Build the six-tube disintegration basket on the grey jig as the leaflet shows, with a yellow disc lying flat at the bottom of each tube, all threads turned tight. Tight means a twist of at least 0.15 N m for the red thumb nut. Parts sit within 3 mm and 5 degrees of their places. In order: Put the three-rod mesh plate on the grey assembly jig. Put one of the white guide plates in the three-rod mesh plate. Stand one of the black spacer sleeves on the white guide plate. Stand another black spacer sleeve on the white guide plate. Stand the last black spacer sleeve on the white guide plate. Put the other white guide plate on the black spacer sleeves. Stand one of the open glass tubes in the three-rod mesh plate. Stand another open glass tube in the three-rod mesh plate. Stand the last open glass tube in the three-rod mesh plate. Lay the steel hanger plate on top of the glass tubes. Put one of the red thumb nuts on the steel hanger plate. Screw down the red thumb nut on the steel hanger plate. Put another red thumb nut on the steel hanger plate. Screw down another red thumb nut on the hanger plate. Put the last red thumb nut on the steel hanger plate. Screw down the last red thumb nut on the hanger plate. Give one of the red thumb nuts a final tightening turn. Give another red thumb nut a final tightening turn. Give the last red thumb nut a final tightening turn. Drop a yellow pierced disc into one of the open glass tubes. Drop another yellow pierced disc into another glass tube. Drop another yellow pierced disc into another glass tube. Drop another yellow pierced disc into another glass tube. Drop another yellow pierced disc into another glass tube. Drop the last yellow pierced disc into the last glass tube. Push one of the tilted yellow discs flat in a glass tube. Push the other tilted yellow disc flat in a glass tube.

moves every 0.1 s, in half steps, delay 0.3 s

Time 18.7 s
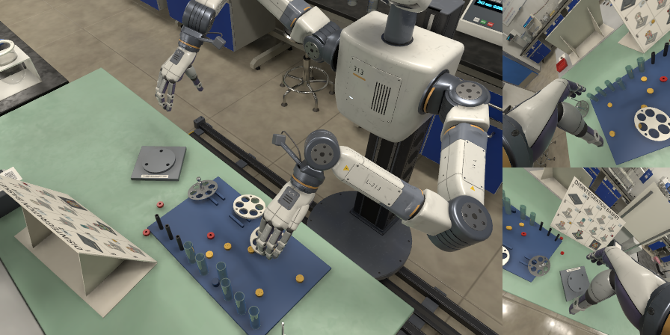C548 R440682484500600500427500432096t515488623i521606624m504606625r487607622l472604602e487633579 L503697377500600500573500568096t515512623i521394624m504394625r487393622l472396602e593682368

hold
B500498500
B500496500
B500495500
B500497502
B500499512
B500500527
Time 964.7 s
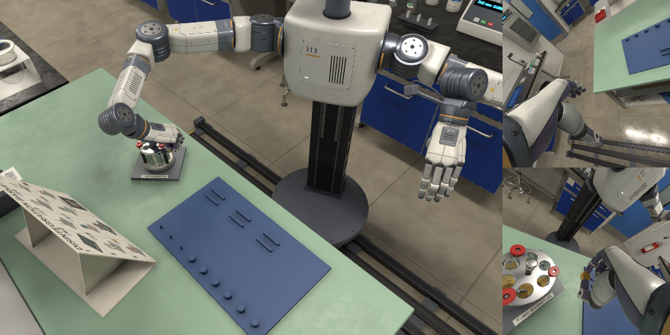C548 R424720471506600501588494547007t518531607i518561608m506545563r490542556l478542551e415665533 L591690407500600500538500593096t515512623i521395624m504393625r487394622l472395602e671678454

R492524510502492500500
hold
hold
hold
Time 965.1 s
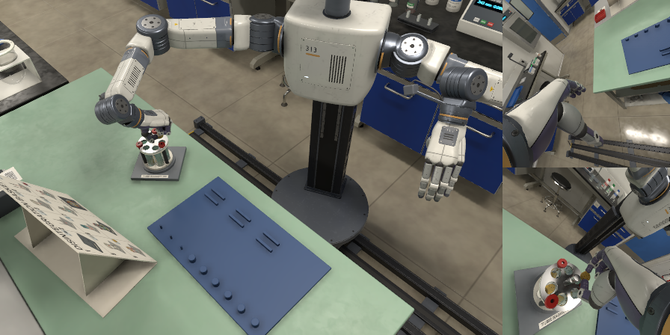C548 R415722485505600503574494567007t518531607i518561608m506545563r490542556l478542551e414665541 L591690407500600500538500593096t515512623i521395624m504393625r487394622l472395602e672678454

hold
hold
hold
hold
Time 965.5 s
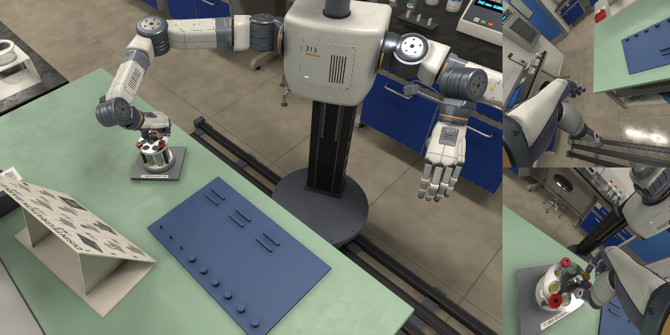C548 R415723485505600504573494568007t518531607i518561608m506545563r490542556l478542551e414665540 L591690407500600500538500593096t515512623i521395624m504393625r487394622l472395602e671678454

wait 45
R502502498502500500500
R504506496
R504508496t499506497r500501500
R502508498
R500508500
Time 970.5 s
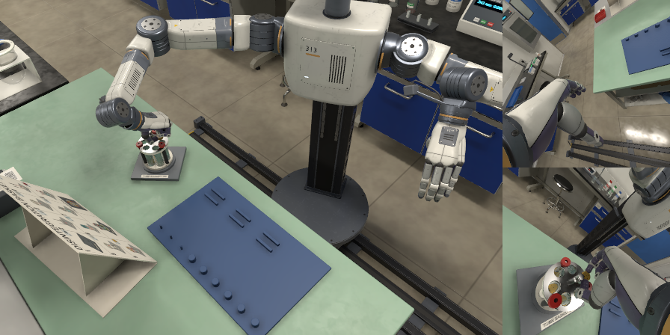C548 R415723485505600504573494568007t518531607i518561608m506545563r490542556l478542551e414665540 L591690407500600500538500593096t515512623i521395624m504393625r487394622l472395602e671678454

R500510502
R500510502
R500510500
R500508500
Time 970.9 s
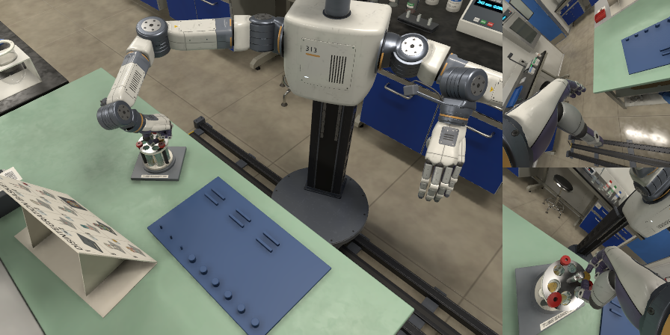C548 R415725485505600504573494568007t517531607i518561608m506545563r490543556l478542551e414666539 L591690407500600500538500593096t515512623i521395624m504393625r487394622l472395602e671678454

R500508500
R500508500
R500510500
R500510500
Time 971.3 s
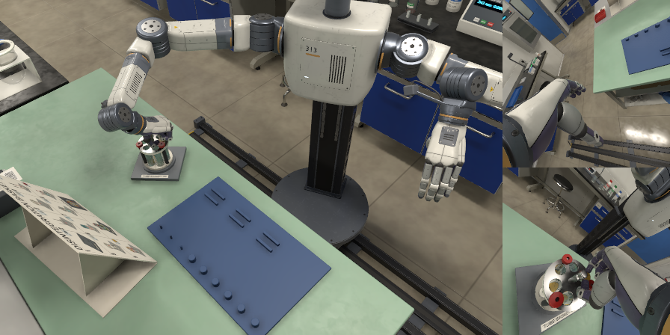C548 R415727485505600504573494568007t517531607i518561608m506545563r490543556l478542551e414666539 L591690407500600500538500593096t515512623i521395624m504393625r487394622l472395602e671678454

R500508500
R500500500
hold
hold
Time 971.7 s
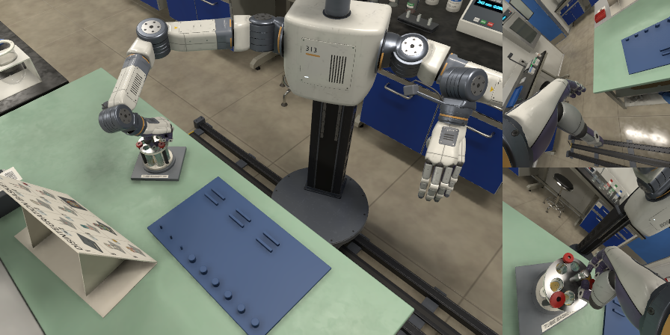C548 R415728485505600504574494568007t517531606i518561608m506545563r490543556l478542551e414667539 L591690407500600500538500593096t515512623i521395624m504393625r487394622l472395602e671678454

hold
hold
hold
hold
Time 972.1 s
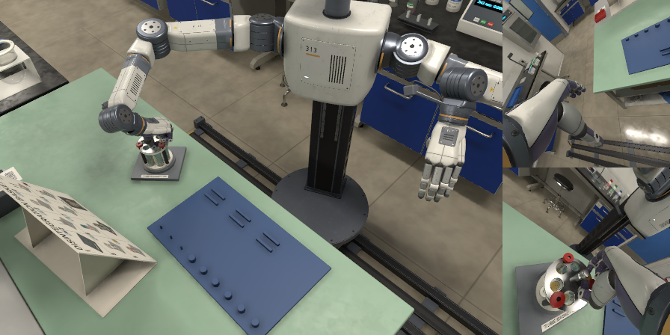C548 R415728485505600504573494568007t517531607i518561608m506545563r490543556l478542551e414667539 L591690407500600500538500593096t515512623i521395624m504393625r487394622l472395602e671678454

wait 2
Rt500503498i501495498
Rt500501500i500499500
Rt500498500i500502500
Rt500496500i500504500
Rt500494501i500505499
hold
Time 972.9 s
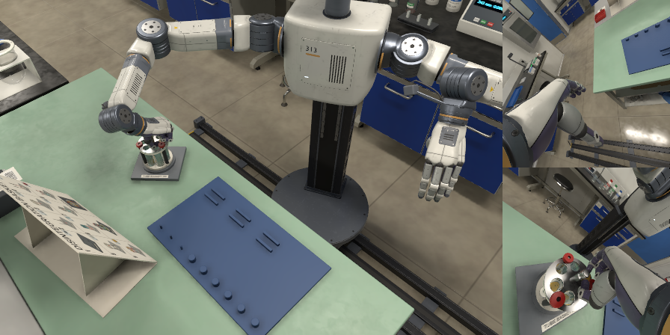C548 R415728485505600504573494568007t517531607i518562609m506545563r490543556l478542551e414667539 L591690407500600500538500593096t515512623i521395624m504393625r487394622l472395602e671678454

Rt499497500
hold
hold
hold
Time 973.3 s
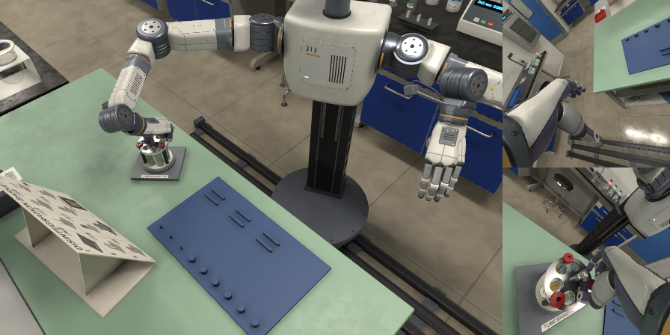C548 R415728485505600504573494568014t517526607i518567608m506545563r490543556l478542551e414667539 L591690407500600500538500593096t515512623i521395624m504393625r487394622l472395602e671678454

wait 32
R500496500t500499500i499502500m500500501
R502476498500502500500t498490501i498511500m500499505r500500503l500499501
R508448496500506502500t499491501m500498507r500499504l501498505
R528418489498514504500t500494500i499507499m500499507r500498507l500498504
R549400484496522504500m500500506r500499504l501498504
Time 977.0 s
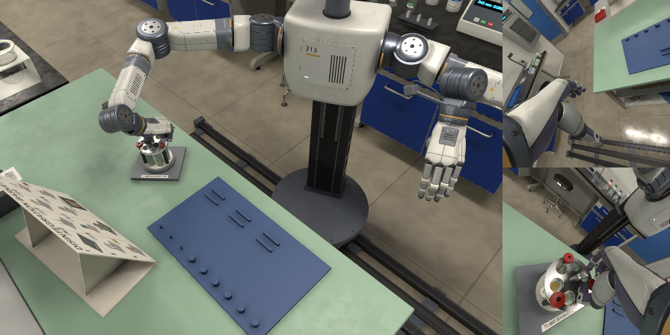C548 R415728485505600505574493567017t516524606i517569608m506545564r490543556l478542551e414666539 L591690407500600500538500593096t515512623i521395624m504393625r487394622l472395602e671678454

R569394477494528504500r500500503l501499505e503466518
R573404475496528504500r500500502
R563434478498524504500m500500501r500500502
R547466482498516502500i500499500
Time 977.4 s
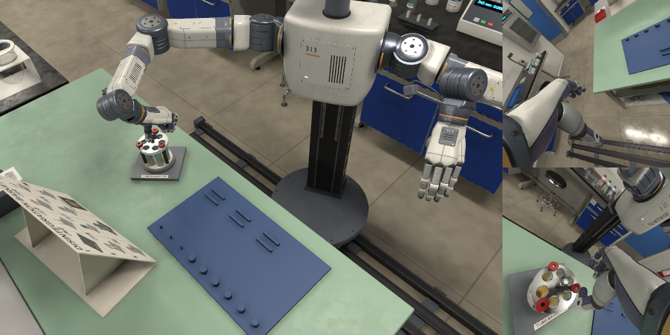C548 R420714483503600503579496561029t515517607i516578607m506543572r490541562l478539555e414664541 L591690407500600500538500593096t515512623i521395624m504393625r487394622l472395602e671678454

R526488489498510500500r500499501
hold
Rr500499501
hold
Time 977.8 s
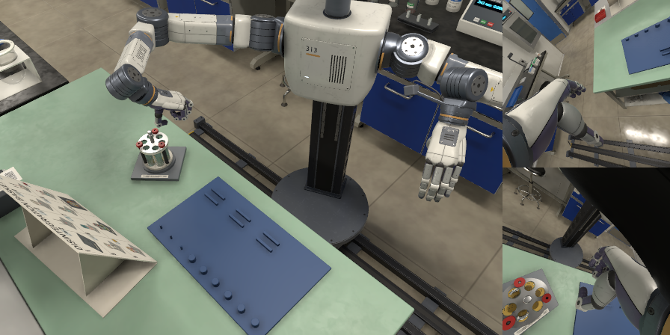C548 R433700478500600500588500547029t516517607i516578607m506544574r490541565l479539559e414659542 L591690407500600500538500593096t515512623i521395624m504393625r487394622l472395602e671678454

hold
hold
hold
hold
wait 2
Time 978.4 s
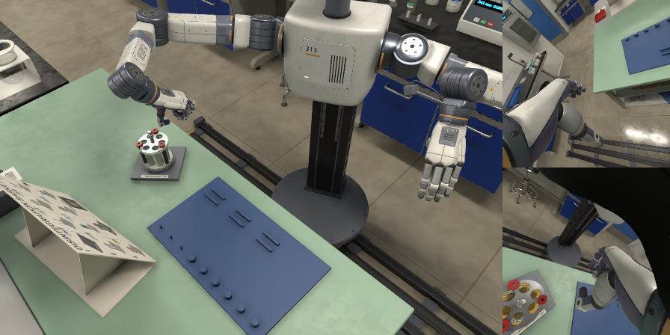C548 R433700478500600500589500546028t516517607i516577607m506544574r490540566l479539559e414659543 L591690407500600500538500593096t515512623i521395624m504393625r487394622l472395602e671678454

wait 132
Ri501499501m500498500r500498500l500499500
Ri502498502m499499497r499500497l500500497
hold
Ri502498501m499500497r500500497
Ri501505501m500500497r500499498l500500498
Ri501505501m500500497r500499498
Ri502505501m500500497r500499498l501499498
Ri502505501m500499498r500499498l501499499
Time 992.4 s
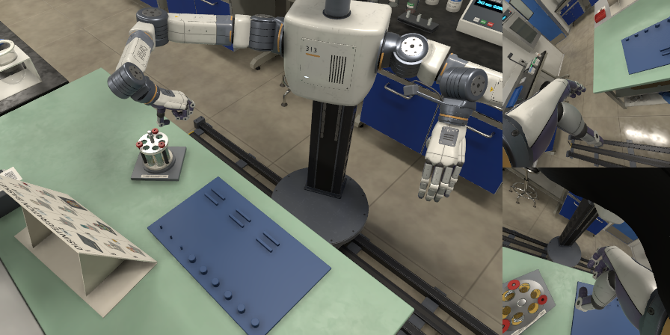C548 R433700478500600500589500546027t516517607i519575609m505542571r490539563l479539557e414659543 L591690407500600500538500593096t515512623i521395624m504393625r487394622l472395602e671678454

Ri502505501m500499498r500499498
Ri502505501m500499498
Ri502505501m500499498
Ri501505500m500499498r500500499
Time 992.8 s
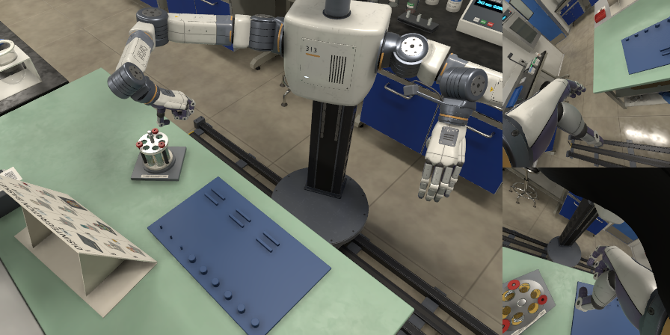C548 R433700478500600500589500546030t516517607i521582611m505542567r490538560l479538555e414659543 L591690407500600500538500593096t515512623i521395624m504393625r487394622l472395602e671678454

Ri501505500
Ri500505500
Ri500505500
Ri500505500
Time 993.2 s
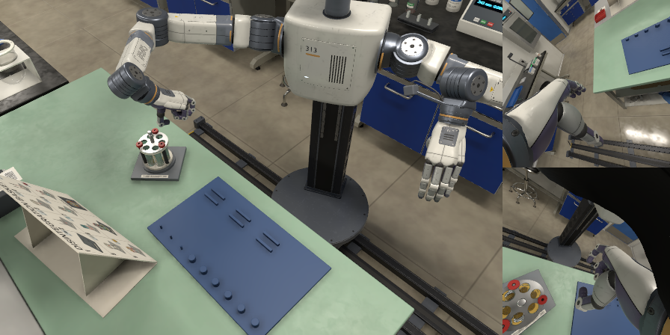C548 R433700478500600500589500546033t516517607i523589612m505541565r490538559l479538554e414659543 L591690407500600500538500593096t515512623i521395624m504393625r487394622l472395602e671678454

Ri501505500
Ri501505500
Ri501505499
Ri500505499
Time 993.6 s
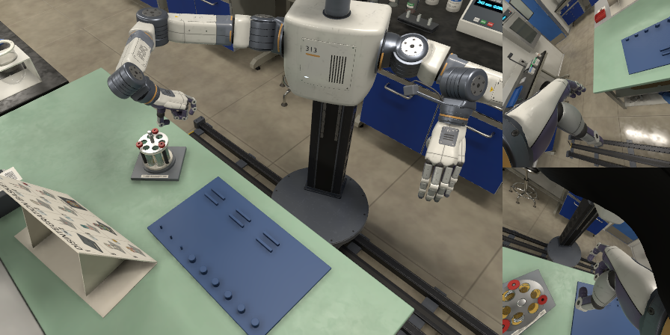C548 R433700478500600500589500546036t516517607i523595612m505541564r490538559l479538554e414659543 L591690407500600500538500593096t515512623i521395624m504393625r487394622l472395602e671678454

Ri500505499
Ri500505499
Ri500505499
Ri500505499
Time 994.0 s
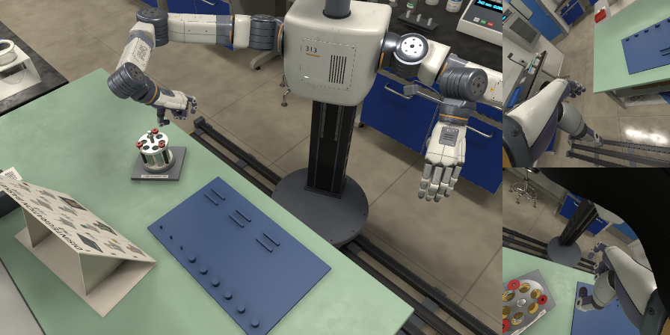C548 R433700478500600500589500546039t515517607i524601611m505541564r490538559l479538554e414659543 L591690407500600500538500593096t515512623i521395624m504393625r487394622l472395602e671678454

Ri501505499
Ri501505499
Ri501505499
Ri500504499
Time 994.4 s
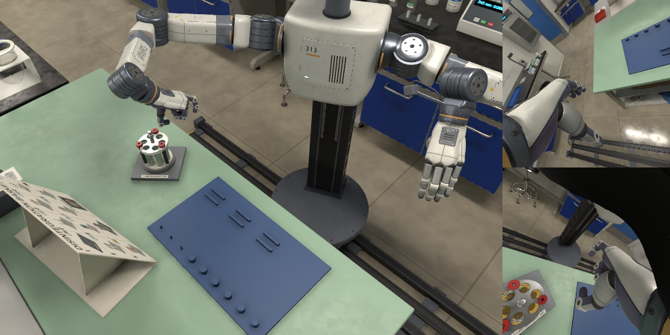C548 R433700478500600500589500546043t515517607i524608610m505541564r490538559l479538554e414659543 L591690407500600500538500593096t515512623i521395624m504393625r487394622l472395602e671678454

Ri500503499
Ri500503500
Ri500502500
Ri500502500
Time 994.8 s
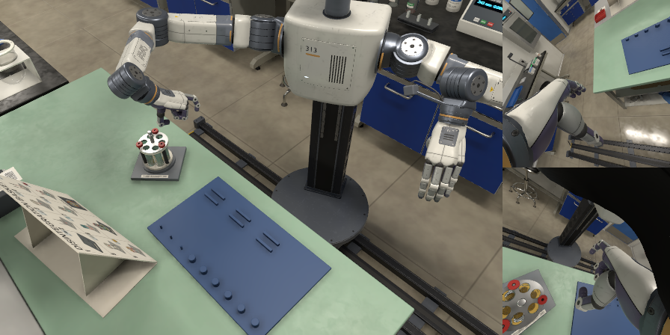C548 R433700478500600500589500546046t516517607i525615608m505541564r490538559l479538554e414659543 L591690407500600500538500593096t515512623i521395624m504393625r487394622l472395602e671678454

Ri500502500
hold
Ri500502500
Ri500502500
Ri500502500
Ri500502500
Ri500502499
Ri500502499
Ri500502499
hold
Ri500501500
Ri500501500
Ri500501500
Ri500501500
Ri500501500
Ri500501500
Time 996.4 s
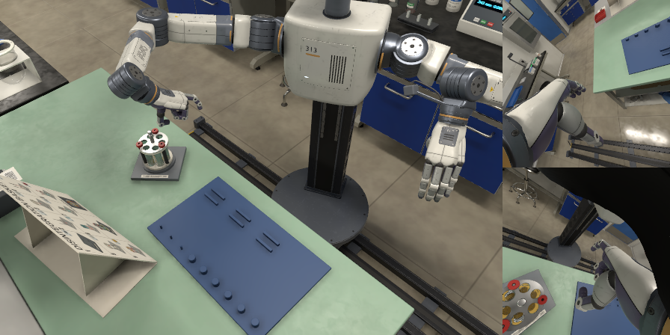C548 R433700478500600500589500546052t515517607i525627607m505541564r490538559l479538554e414659543 L591690407500600500538500593096t515512623i521395624m504393625r487394622l472395602e671678454

Ri500502500
hold
Ri500502499
Ri500502499
Ri500502499
hold
Ri500502499
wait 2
Ri500501500
hold
Ri500501500
Ri500502499
hold
Ri500502499
Ri500502499
hold
Ri500502499
hold
Ri500502499
Ri501502499
Ri501502498
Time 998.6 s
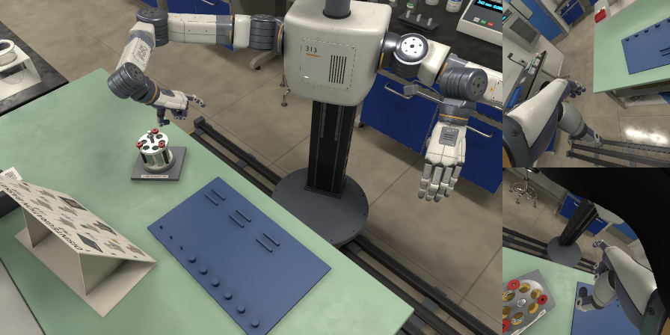C548 R433700478500600500589500546058t515517607i526638601m505541564r490538559l479538554e414659543 L591690407500600500538500593096t515512623i521395624m504393625r487394622l472395602e671678454

Ri500502498
Ri500502498
Ri500501499
hold
Ri500501500
hold
Ri500501499
Ri500502498
hold
hold
Ri500501499
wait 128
R484484499496500510500
R464472493489500522500
R429468487481500537500
R401478482476500547500
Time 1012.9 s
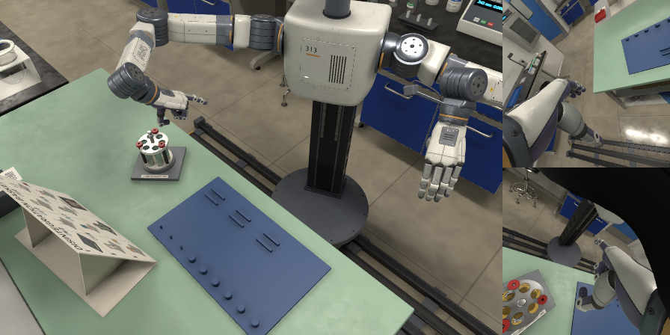C548 R433700478500600500589500546060t515517607i527643597m505541564r490538559l479538554e414659543 L591690407500600500538500593096t515512623i521395624m504393625r487394622l472395602e671678454

R379490478472500555500
R371502475470500557500e501494524
R371514475470500559500
R381526478472498557500
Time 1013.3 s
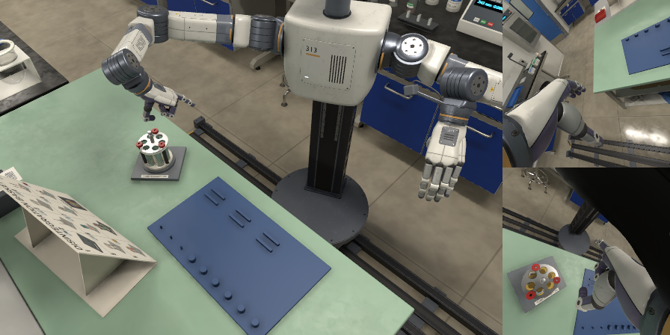C548 R421695475479597489586523545060t515517607i527643597m505541564r490538559l479538554e415657544 L591690407500600500538500593096t515512623i521395624m504393625r487394622l472395602e671678454

R409542483478498547500
R440552488483498535500
R470556493489500520500
R490552498
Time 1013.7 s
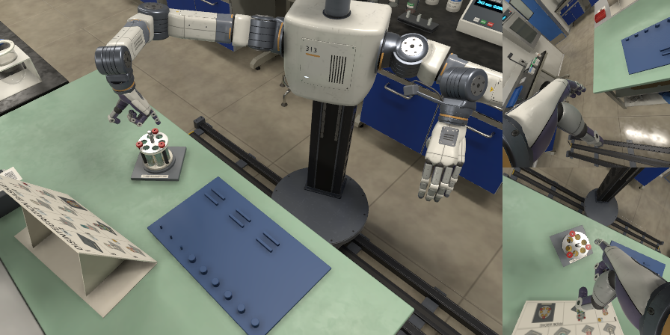C548 R395696470445579472570561536060t515517607i527643597m505541564r490538559l479538554e415658549 L591690407500600500538500593096t515512623i521395624m504393625r487394622l472395602e671678454

R500534500
hold
hold
hold
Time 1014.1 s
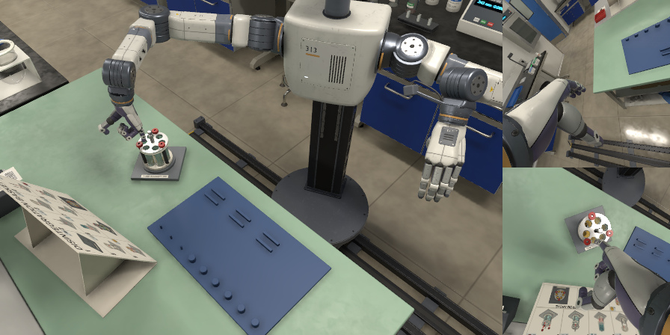C548 R386706468434567466559575531060t515517607i527643597m505541564r490538559l479538554e414662553 L591690407500600500538500593096t515512623i521395624m504393625r487394622l472395602e671678454

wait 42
R500502500
R500504500
R498508500
R498510500500498498500
R498512500
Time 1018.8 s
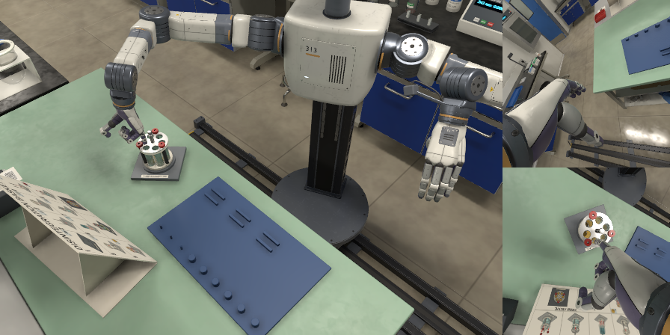C548 R386707468434567466559575531060t515517607i527643597m505541564r490538559l479538554e414662553 L591690407500600500538500593096t515512623i521395624m504393625r487394622l472395602e671678454

R498510500
R498510500
R500510500
R500510500
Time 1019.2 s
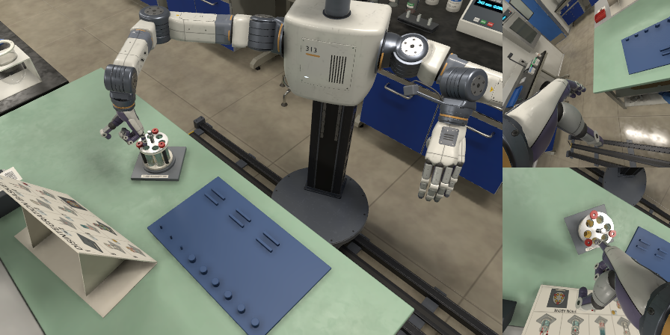C548 R386709468435567465559574531060t515517607i527643597m505541564r490538559l479538554e414663553 L591690407500600500538500593096t515512623i521395624m504393625r487394622l472395602e671678454

R500510500
R500510500
R500510500
R500510500
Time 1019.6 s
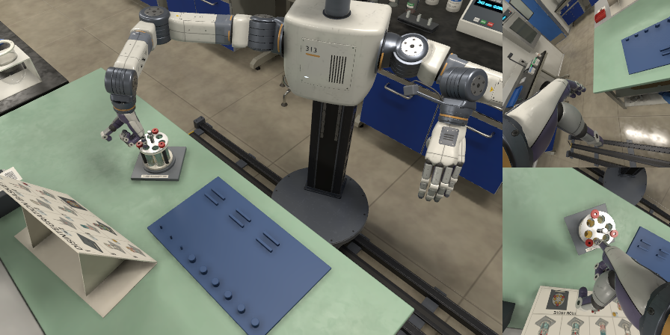C548 R386711468435567465559574531060t515517607i527643597m505541564r490538559l479538554e414663553 L591690407500600500538500593096t515512623i521395624m504393625r487394622l472395602e671678454

R500510500
R500508500
R500508500
R500510500
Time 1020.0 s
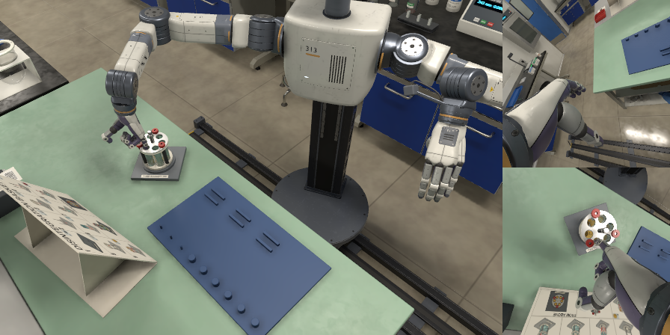C548 R386713468435567465559574531060t515517607i527643597m505541564r490538559l479538554e414664553 L591690407500600500538500593096t515512623i521395624m504393625r487394622l472395602e671678454

R500510500
R500510500
R500510500
R500510500
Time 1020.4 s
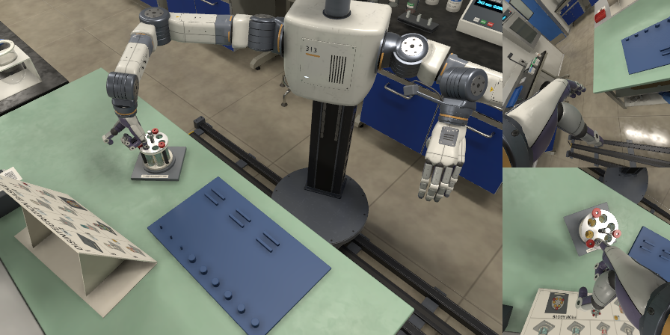C548 R386715468435567465559574531060t515517607i527643597m505541564r490538559l479538554e414664553 L591690407500600500538500593096t515512623i521395624m504393625r487394622l472395602e671678454

R500510500
R500510500
R500510500
R500508500
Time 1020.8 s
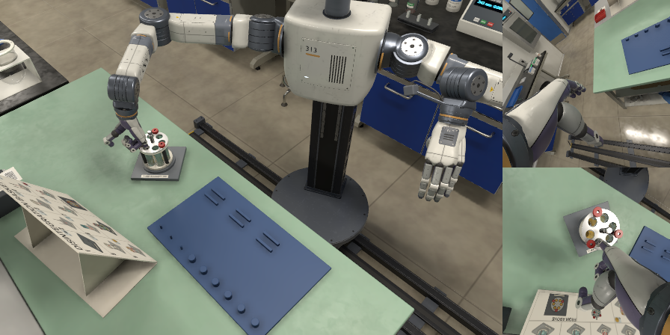C548 R386717468435567465559574531060t515517607i527643597m505541564r490538559l479538554e414665553 L591690407500600500538500593096t515512623i521395624m504393625r487394622l472395602e671678454

R500508500
R500510500
R500510500
R500510500
